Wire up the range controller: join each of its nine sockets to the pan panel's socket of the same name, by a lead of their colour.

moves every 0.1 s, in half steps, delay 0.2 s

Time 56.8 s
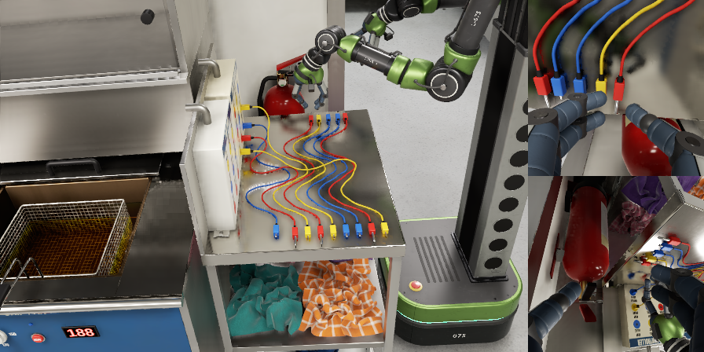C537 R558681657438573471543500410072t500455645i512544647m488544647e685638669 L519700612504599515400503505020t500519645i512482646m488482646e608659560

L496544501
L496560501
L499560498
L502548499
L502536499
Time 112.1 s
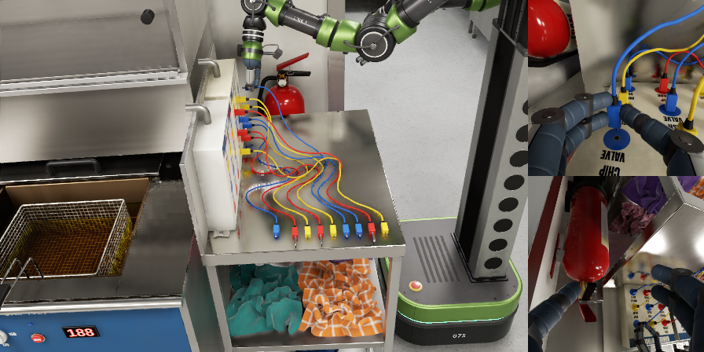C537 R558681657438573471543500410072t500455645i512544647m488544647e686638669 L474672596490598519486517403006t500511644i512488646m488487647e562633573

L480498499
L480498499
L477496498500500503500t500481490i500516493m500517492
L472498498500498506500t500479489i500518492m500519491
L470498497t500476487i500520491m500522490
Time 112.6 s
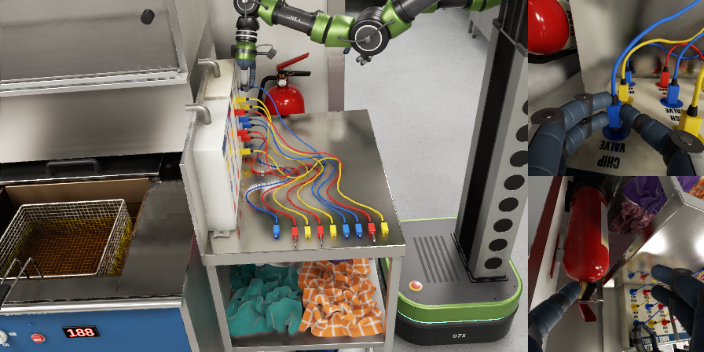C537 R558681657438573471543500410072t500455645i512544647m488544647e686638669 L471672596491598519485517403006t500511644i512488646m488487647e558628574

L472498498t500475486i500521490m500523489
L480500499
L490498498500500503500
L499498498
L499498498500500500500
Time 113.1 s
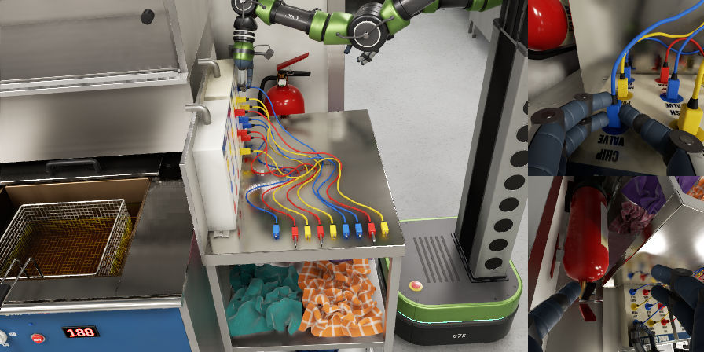C537 R559681656438573471543500410072t500455645i512544647m488544647e686638669 L469672596491598518485517403006t500510643i512488646m488487647e556626574

hold
L499498498
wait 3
L502498499
L504498499
hold
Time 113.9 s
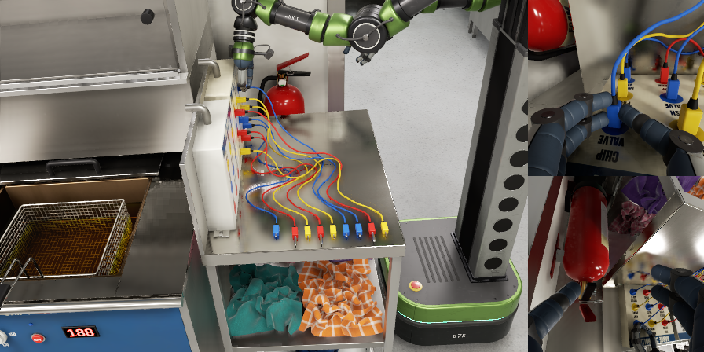C537 R558681657438573471543500410072t500455645i512544647m488544647e685638669 L469672596491598518485517403006t500510643i512488646m488487647e557627574

hold
Lt500480490i500517493m500519492
Lt500483492i500515494m500516493
hold
L504500499
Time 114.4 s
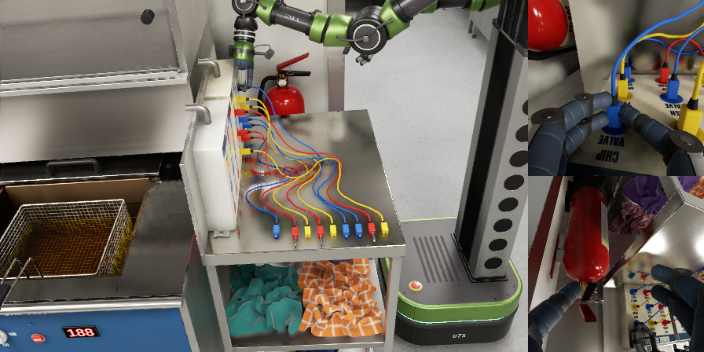C537 R558681657438573471543500410072t500455645i512544647m488544647e686638669 L469671596490598518485517403006t500511644i512488646m488487647e558628574

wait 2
Lt500486493i500511495m500513494
Lt500503499i500497499m500498498
Lt500522502i500480501m500481500
Lt500528502i500476501m500476500
Lt500525502i500477501m500478501
Lt500512500i500488500m500489500
hold
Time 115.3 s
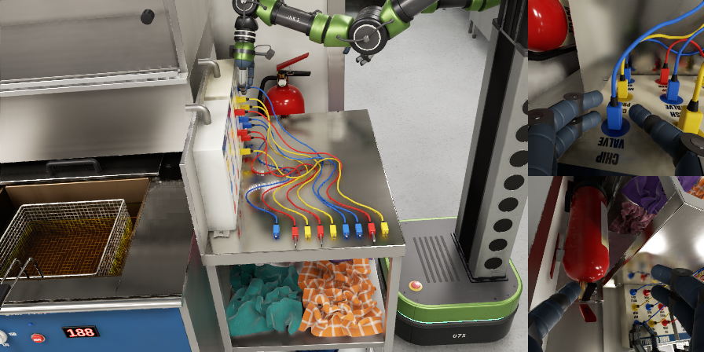C537 R558681657438573471543500410072t500455645i512544647m488544647e686638669 L469672596491598518485517403037t500527645i512474647m488473647e558628574

hold
L506488498
L514468498
L539452490501500504500
L577446475501504513500
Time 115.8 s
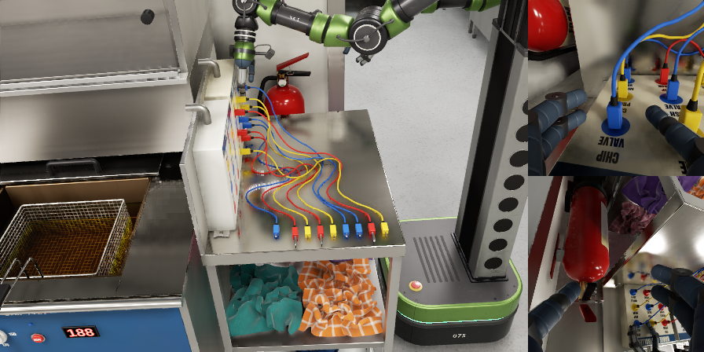C537 R558681657438573471543500410072t500455645i512544647m488544647e686638669 L470671596491598518485517403060t500539645i512462647m488462647e558628574

L615454458502506520500
L646468442501510528500
L662482430501510531500
L671496422501512534500
L671504419501512534500
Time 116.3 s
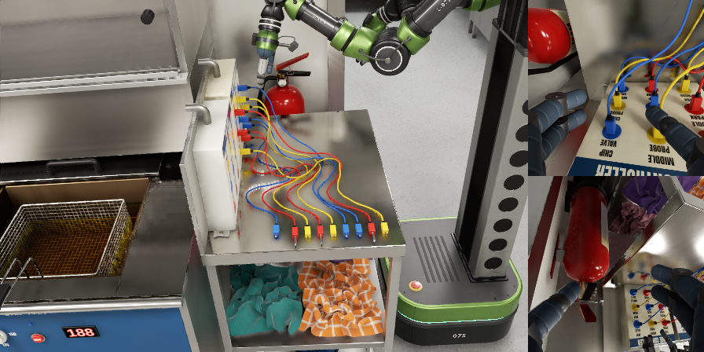C537 R558681657438573471543500410072t500455645i512544647m488544647e686638669 L487662590480596520480516403060t500539645i512462647m488462647e571641570

L670510418501512534500
L669514416499512535500
L667520418499512535500
L666524419499512535500
L658530423501512534500
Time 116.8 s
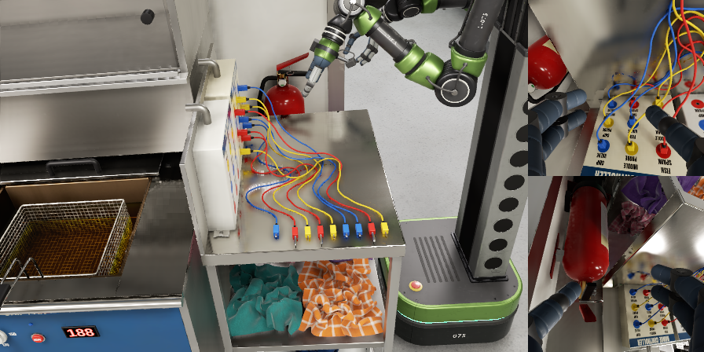C537 R558681656438573471543500410072t500455645i512544647m488544647e686638669 L520664573459588523469510405060t500539645i512462647m488462647e611660555

L651538426502510533500
L642556429501510531500
L629572438501508526500
L598576457500506518500
L561568476
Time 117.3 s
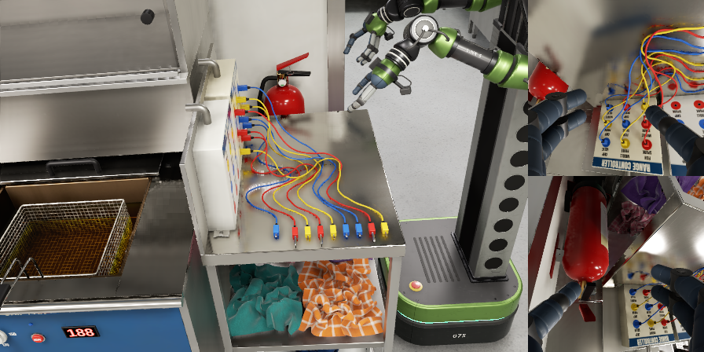C537 R558681656438573471543500410072t500455645i512544647m488544647e686638669 L549671557441576527461502408060t500539645i512462647m488462647e665652539

L528544489
hold
L502510499
hold
hold
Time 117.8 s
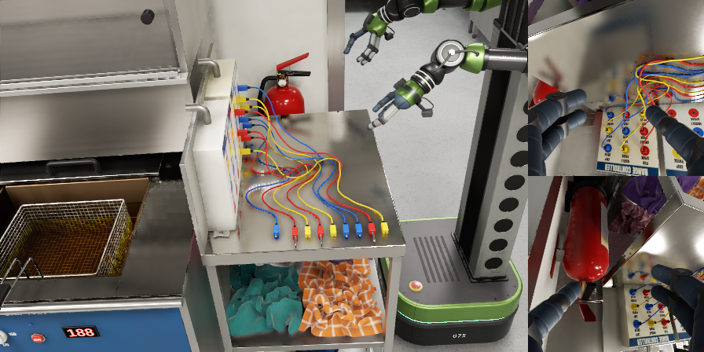C537 R558681656438573471543500410072t500455645i512544647m488544647e686638669 L560682553437573528459500409060t500539645i512462647m488462647e687638540

hold
B500502500
B500508500
B500517500
B500526499
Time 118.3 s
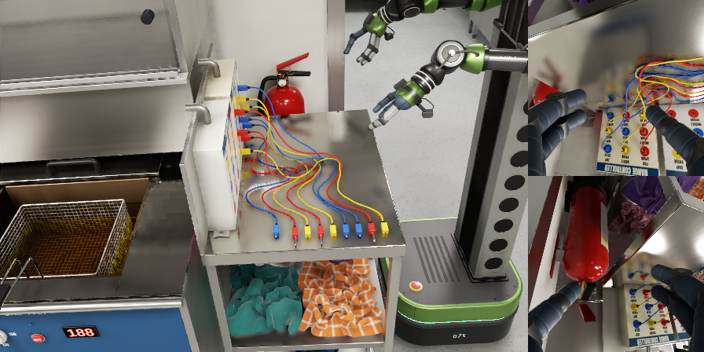C537 R558681656438573471543500410072t500455645i512544647m488544647e686638668 L560682552437573528459500409060t500539645i512462647m488462647e687637539

B501534499
B501542499
B501548499
B500554499
B501559499
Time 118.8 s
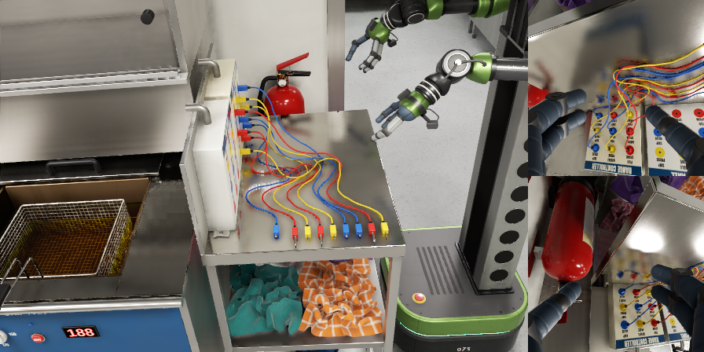C537 R558681640438573471543500410072t500455645i512544647m488544647e685638655 L560682537437573528459500409060t500539645i512462647m488462647e687637526

B501564499
B501566499
B500569499
B501570499
B501570499
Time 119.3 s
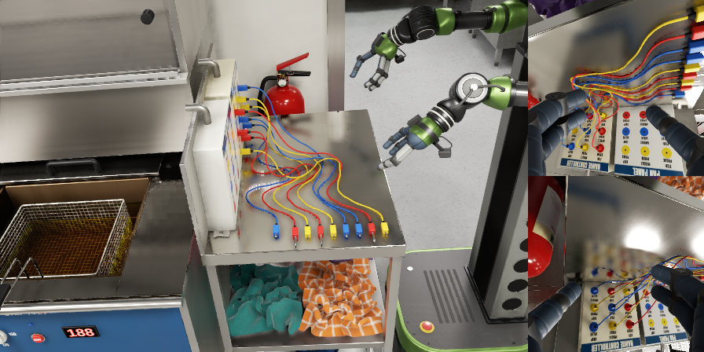C537 R558681608438573471542500409072t500455645i512544647m488544647e686638623 L559682504438573528458500409060t500539645i512462647m488462647e686638494

B501568499
B501567499
B501564499
B501559499
B501553499
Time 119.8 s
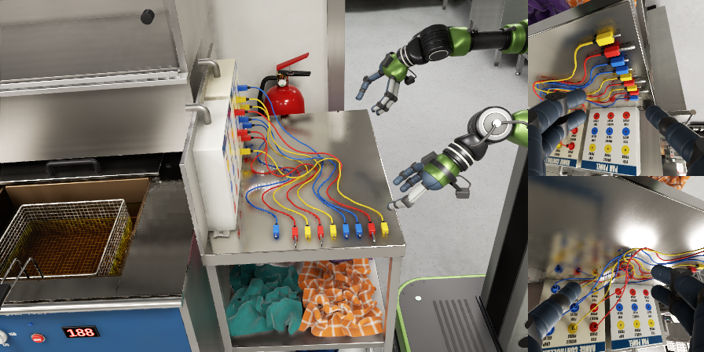C537 R558681572438573471542500409072t500455645i512544647m488544647e685638587 L559682468438573529458500409060t500539645i512462647m488462647e686638458

B501547499
B500541499
B500534499
B500526499
B500517500
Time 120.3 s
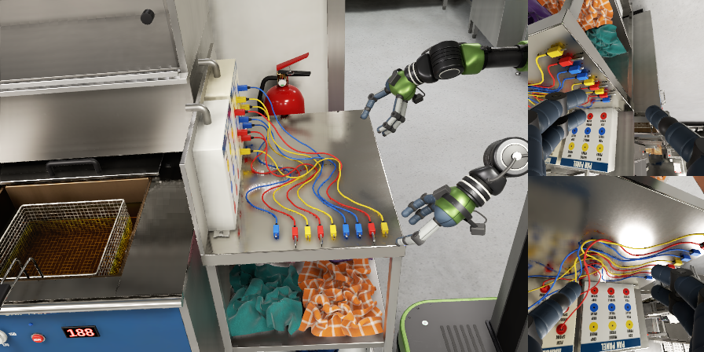C537 R558681546438573472542500409072t500455645i512544647m488544647e685638559 L558682443438573529458500409060t500539645i512462647m488462647e685638430

B500508500
hold
hold
hold
hold
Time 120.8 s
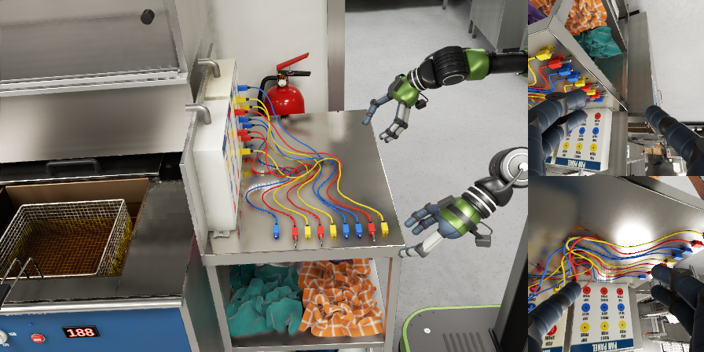C537 R558681541438573472541500409072t500455645i512544647m488544647e685638551 L558682438438573529457500410060t500539645i512462647m488462647e685638422

hold
R490498485503494497500t500502500i500498500m500498500
R473498473506486495500t500510500i500490500m500490500
R447498448513472491500t500512500i500488500m500488500
R420498424519458486500t500512500i500488500m500488500
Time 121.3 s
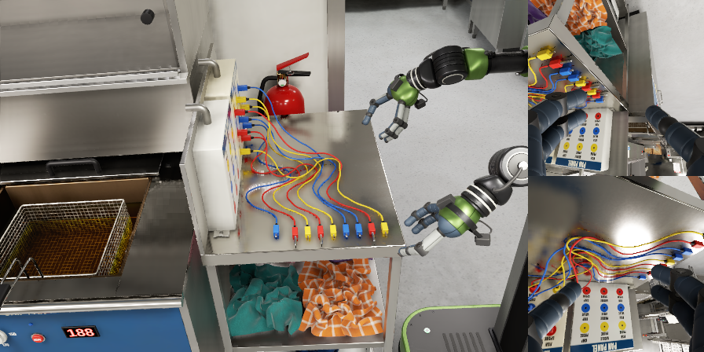C537 R557681540439574471543501410070t500456646i512543647m488543647e685638552 L558682437438573529457500410060t500539645i512462647m488462647e685638423

R396498400525446480500t500512500i500488500m500488500
R380500381528438478500t500512500i500488500m500488500
R371502371530432476500t500512500i500488500m500488500
R370504367533430477500t500509497i500493498m500493498
R371508368533430477500t500503500i500497500m500497500
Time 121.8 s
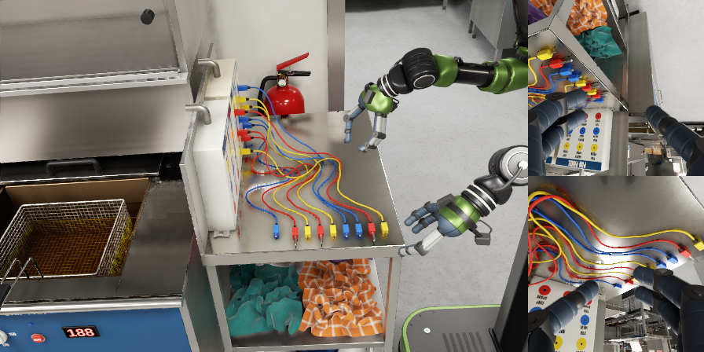C537 R540682523458584467569506428032t500475646i512524647m488524647e660653554 L558682438438573529458500409060t500539645i512462647m488462647e685638423

R374514368533430477500t500508497i500493498m500493498
R374526371531430478500t500519493i500485495m500485495
R378538376530430476500t500503499i500497499m500497499
R393558389525438480500t500493503i500504502m500504502
R411572408521450484500
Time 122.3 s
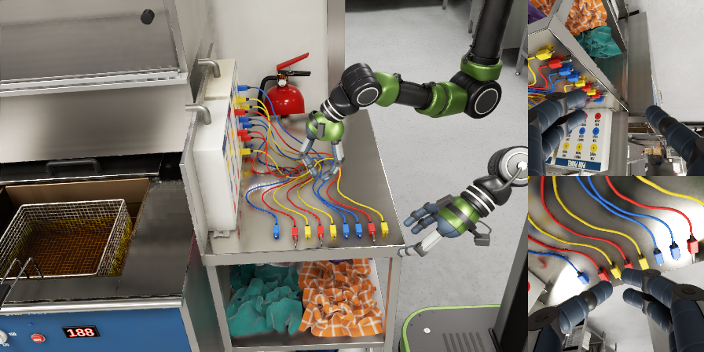C537 R515686497488596474595504470002t500492641i512511644m488511644e617661541 L558682437438573529458500409060t500539645i512462647m488462647e685638423

R442574439513468491500
R470562468t500498501
R491540489
hold
hold
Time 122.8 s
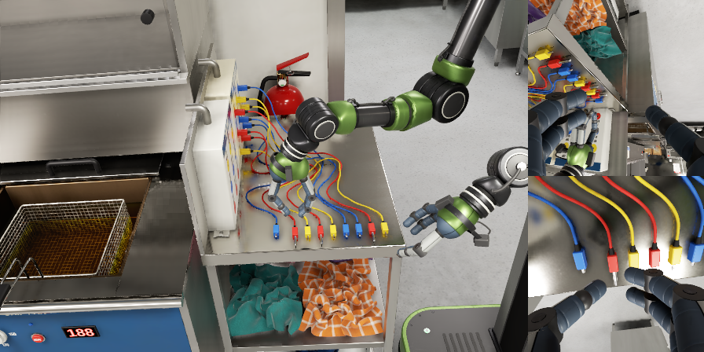C537 R500699482504599485600496498019t500481645i512517647m488517647e593654528 L557682437438573529457500409060t500539645i512462647m488462647e685637423

hold
hold
hold
hold
hold
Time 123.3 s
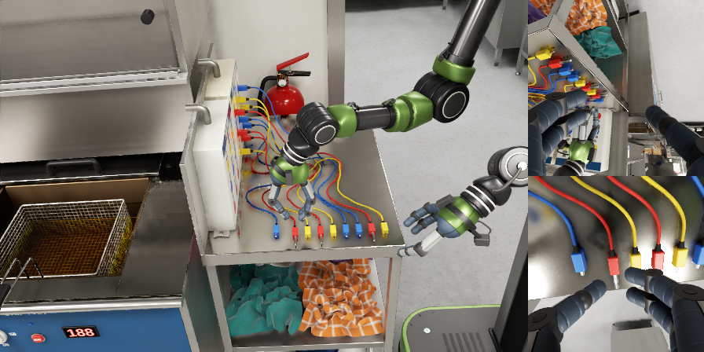C537 R500700482503599484600496498019t500481645i512517647m488517647e593654528 L558682437438573529457500409060t500539645i512462647m488462647e685638423

R502498506
hold
hold
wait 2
R501520502500498500500
R501542502500496500500
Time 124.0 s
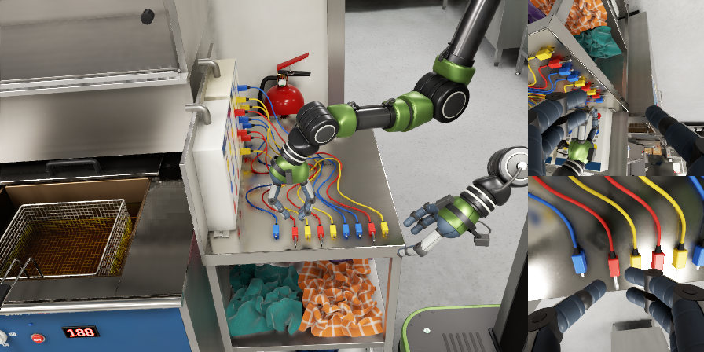C537 R500700482503599484600496498019t500481645i512517647m488517647e593655529 L558682437438573529457500409060t500539645i512462647m488462647e685638423

R501556502
R503556500
R503546500
R503534500
R501520502
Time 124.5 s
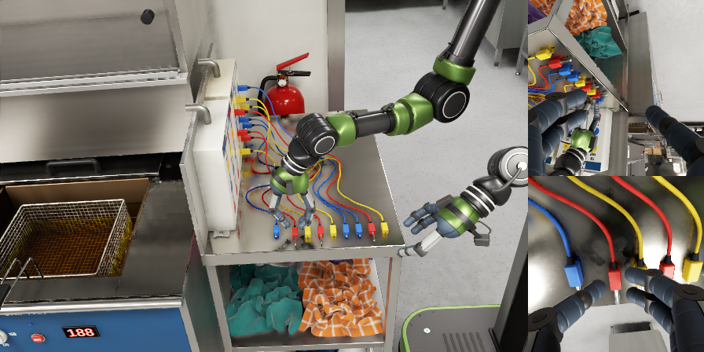C537 R500710482504599485600496500019t500481645i512517647m488517647e593655529 L558682437438573529457500409060t500539645i512462647m488462647e685638423

hold
hold
hold
hold
hold
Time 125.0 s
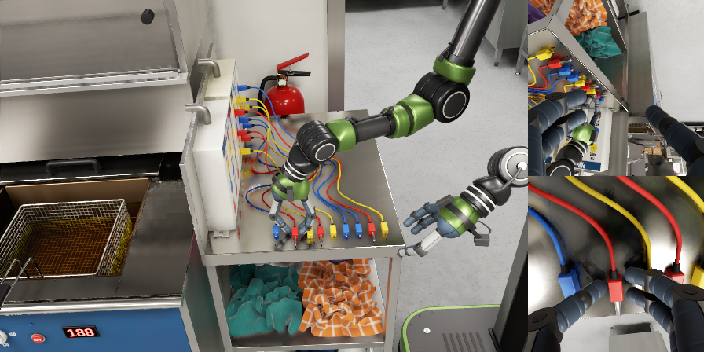C537 R500712482504599484600496500019t500481645i512517647m488517647e593655529 L558682437438573529457500409060t500539645i512462647m488462647e685638423

Rt500505500i500495500m500495500
hold
Rt500505500i500495500m500495500
Rt500505500i500495500m500495500
Rt500510496i500492497m500492497
Rt500520490i500485493m500484493
Rt500526484i500480489m500479489
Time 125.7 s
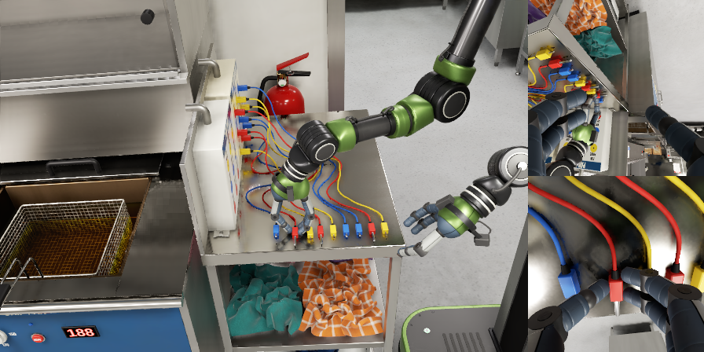C537 R500712482504599485600496500011t500485646i512513647m488513647e593655529 L558682437438573529457500410060t500539645i512462647m488462647e685638423

Rt500521488i500482492m500482491
Rt500518491i500485494m500484493
hold
R503490503
R502474506i500484493
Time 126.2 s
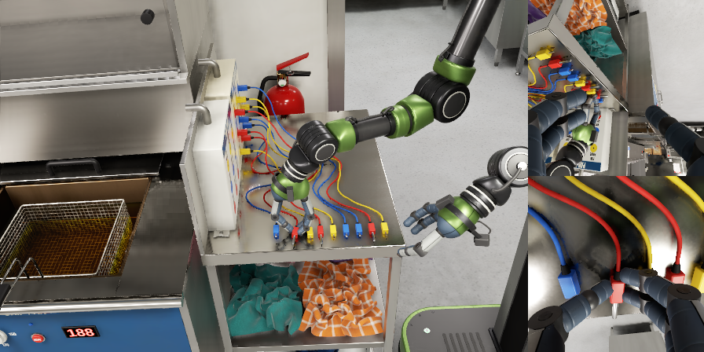C537 R500712482504599485600496500007t500489644i512512646m488512647e593655529 L558682437438573529457500410060t500539645i512462647m488462647e685638423

R502444514500506500500
R501410526499520498500
R499386535497538497500
R500374545496556495500t500519491i500484493m500482492
R498374555496570493500t500522489i500481492m500480491
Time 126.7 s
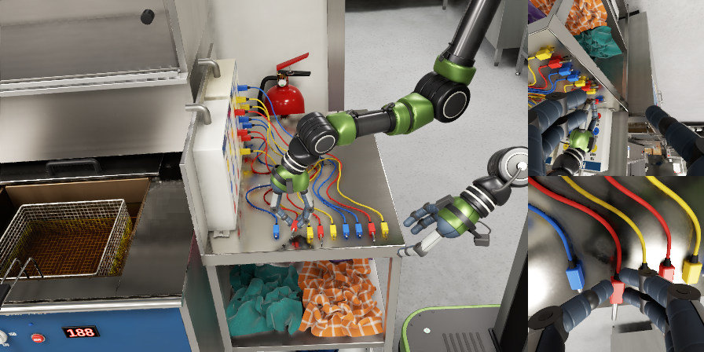C537 R500703485503599484600496494006t500489644i512512646m488513647e594655530 L558682437438573529457500410060t500539645i512462647m488462647e685638423

R494378563496578493500t500524486i500479490m500478489
R489390579496580493500t500525486m500477489
R485406595496582493500
R480434611496582493500i500479489
R476466622495582491500
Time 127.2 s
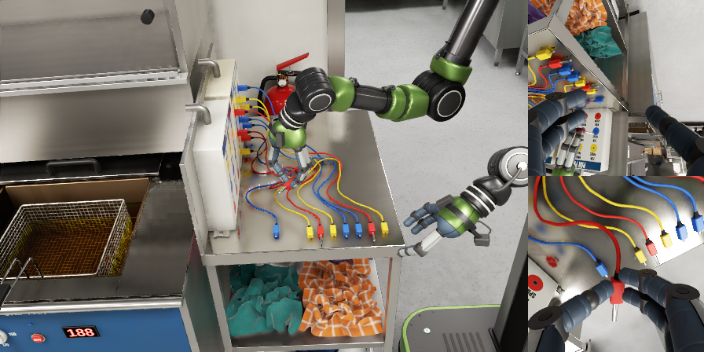C537 R499681495499598481588492453006t500490643i512511646m488513647e590654529 L558682437438573529457500410060t500539645i512462647m488462647e685638423

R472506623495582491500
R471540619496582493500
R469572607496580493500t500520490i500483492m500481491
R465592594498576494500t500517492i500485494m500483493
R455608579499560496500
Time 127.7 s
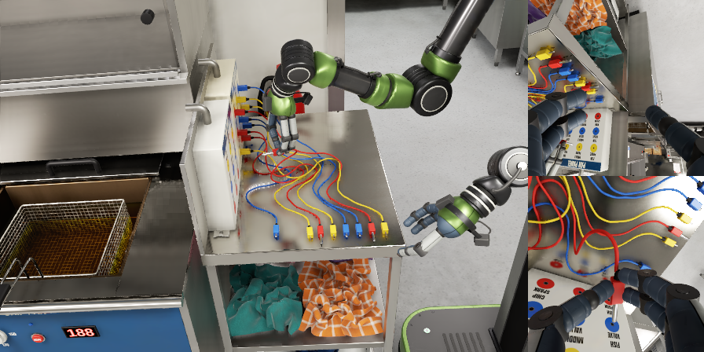C537 R494676518493598479549485414005t500490643i512511646m488513647e584652534 L558682437438573529457500410060t500539645i512462647m488462647e685637423

R443620563500536497500t500520490i500483492m500481491
R440614544t500523488i500481491m500479490
R446588526500506500500t500525486i500480490m500477489
R464556513
R480526504
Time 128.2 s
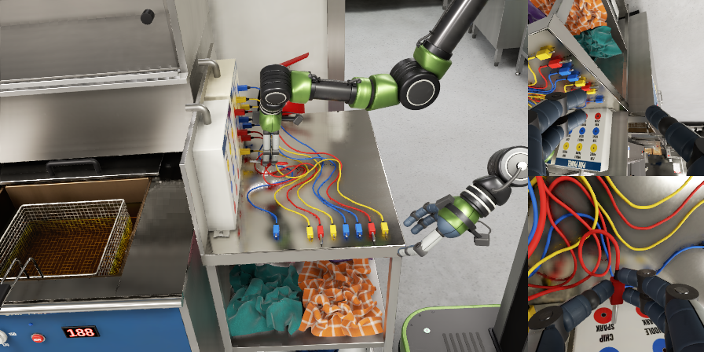C537 R484697533489598481513483402005t500490643i512510646m488513647e578649538 L558682437438573529457500409060t500539645i512462647m488462647e685637423

hold
Rt500519490i500484492m500480491
Rt500516492i500486494m500483492
hold
hold
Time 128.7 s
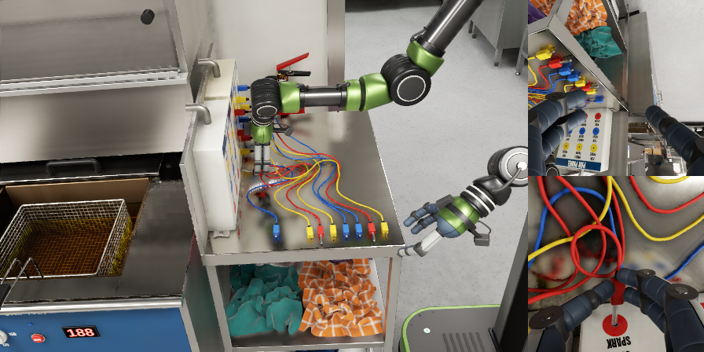C537 R479704535488598482512483402005t500490643i512510646m488513647e573646538 L558682437438573529457500410060t500539645i512462647m488462647e685637423

hold
R502500499
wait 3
R498500501500498500500
R494504502501496502500
R489504502
R484502500
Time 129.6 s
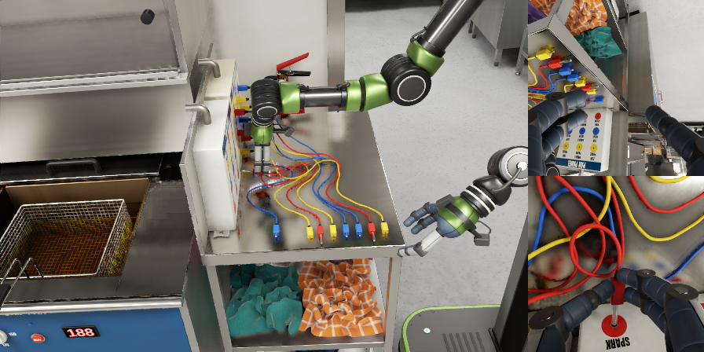C537 R479704535488598482513483402005t500490643i512510646m488513647e573646538 L558682437438573529457500410060t500539645i512462647m488462647e685637423

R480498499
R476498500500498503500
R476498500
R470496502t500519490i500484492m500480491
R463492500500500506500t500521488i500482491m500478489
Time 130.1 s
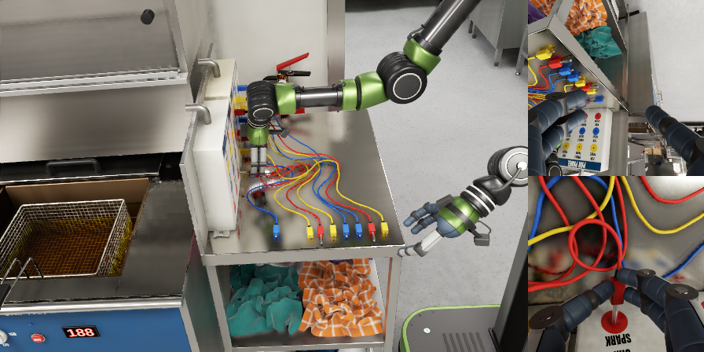C537 R476705535489598482514484402005t500490643i512510646m488514647e571644537 L558682437438573529457500410060t500539645i512462647m488462647e685637423

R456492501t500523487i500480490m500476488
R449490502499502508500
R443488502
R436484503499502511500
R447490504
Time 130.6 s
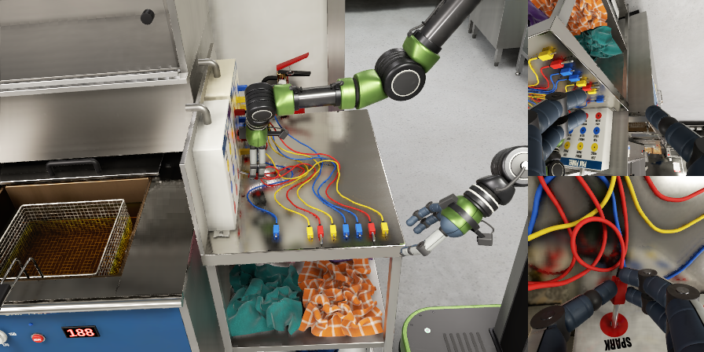C537 R475707534489598482515484403004t500493642i512512647m488515647e568642537 L559682437438572529457500410060t500539645i512462647m488462647e685638423

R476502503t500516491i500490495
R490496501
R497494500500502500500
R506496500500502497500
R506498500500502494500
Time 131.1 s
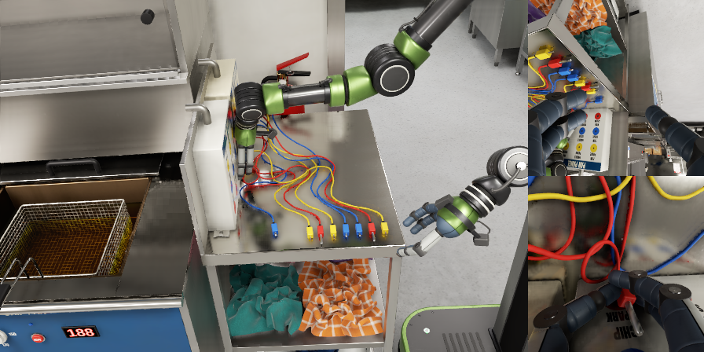C537 R467705535485597482516484403000t500497640i512501643m488518648e563638537 L558682437438573529457500410060t500539645i512462647m488462647e685638423

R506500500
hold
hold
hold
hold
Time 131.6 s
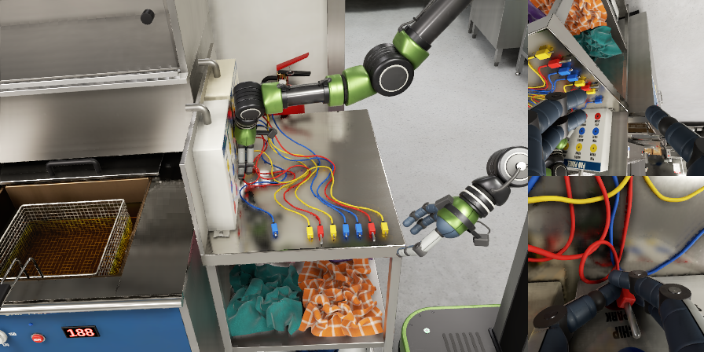C537 R468705535488598482515484402000t500497640i512501643m488518648e563638537 L557682437438573529457500409060t500539645i512462647m488462647e685637423

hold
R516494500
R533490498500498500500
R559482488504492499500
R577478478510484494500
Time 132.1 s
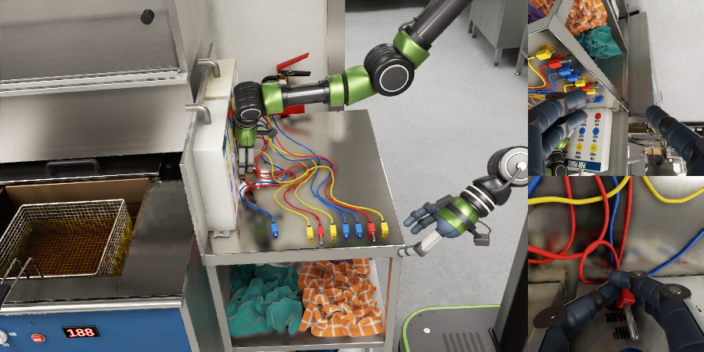C537 R468705535488598482515484402000t500497640i512501643m488518648e563638537 L557682437438573529457500409060t500539645i512462647m488462647e685637423

R580476464521470490500
R574476454530456482500
R563480442535446480500
R555482436538442477500
R549484428540440479500
